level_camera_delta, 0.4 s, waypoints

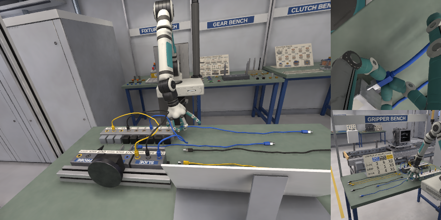R 46 436 705, 24 97 -4, -15 0 -99, 12, tips 0 -14 131, 93 -30 144, 6 12 132, -8 13 132, -98 -32 141. Base. Camera 473, -4 41 91, 99 11 0

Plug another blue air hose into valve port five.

R488498502500500500488t500510493i500500500m495491493r504492494l498499499 B500500500
